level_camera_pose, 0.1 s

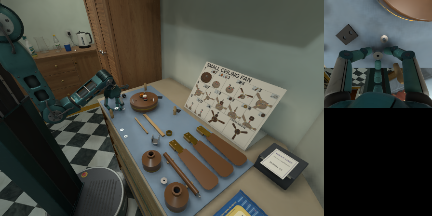R -293 541 769, 0 100 0, 5 0 -100, 34, tips 0 -25 152, 22 13 152, -22 13 152. Base. Camera 566, -1 58 81, 100 2 0
R427635442500600500505500400034t500500500i500500500m500500500 B500500500

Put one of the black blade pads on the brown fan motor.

R427635442500600500505500400023t500510500i496498500m504498500
